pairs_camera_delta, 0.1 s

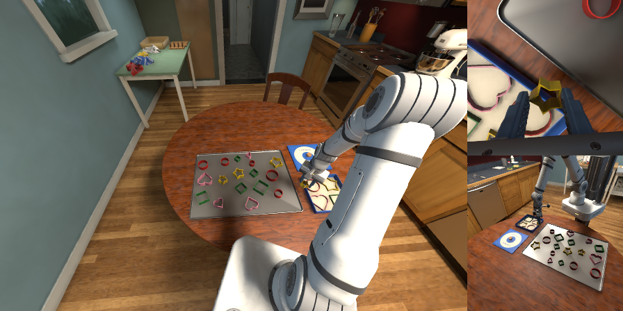R 364 137 781, -1 66 75, -75 -50 44, 36. Base. Camera 1517, 0 -66 -75

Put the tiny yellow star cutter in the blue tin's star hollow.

position x=+57 y=-9 z=+10 rotation rx=+0.0 ry=+2.0 rz=+1.5 grip=-4 | base forward=+0 left=+0 turn_left=+0.0
